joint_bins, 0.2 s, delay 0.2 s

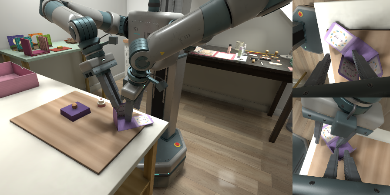R joints 104 0 -101 88 -64 56 -27, 519 232 95, -12 43 -90, 95 31 1, 14. L joints -49 131 34 121 125 -52 -30, 463 257 38, -17 -29 -94, 93 27 -25, 60. Torso joints 565. Camera 861 654 404, -68 -57 -47, -66 75 4

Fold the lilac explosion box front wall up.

128 128 128 128 128 128 128 29 141 132 124 129 121 121 136 120 128
